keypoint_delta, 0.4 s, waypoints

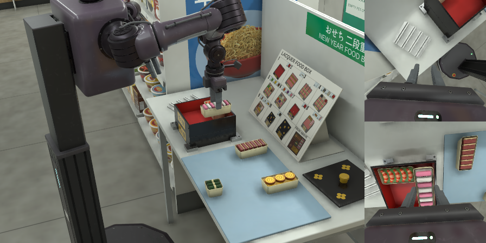R 78 821 1563, 0 100 0, 31 0 -95, 46. L -163 803 1834, 29 95 -15, -45 0 -89, 31. Base. Camera 980, -3 50 87, 100 6 0

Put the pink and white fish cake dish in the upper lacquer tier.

R500513501502501496499501504 L500500500 B500500500
